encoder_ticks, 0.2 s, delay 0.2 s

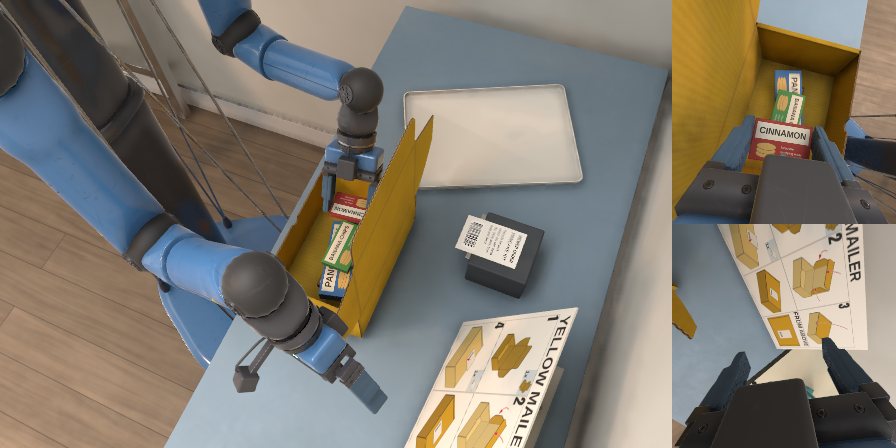R joints 12 14 118 0 -100 -87, 572 -319 298, 51 -11 -85, 82 -23 52, 94. L joints -16 -4 109 30 -90 -65, 415 2 147, 8 -54 -84, -100 -9 -4, 73. Torso joints 845. Base. Camera 711 -477 1123, -27 40 -88, 90 42 -10
2184,2207,3385,2050,910,1059,94,1862,2007,3289,2388,1022,1306,73,845,0,0,2048

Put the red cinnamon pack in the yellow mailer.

2183,2207,3387,2050,909,1059,94,1791,2054,3214,2390,1039,1321,64,845,0,0,2048
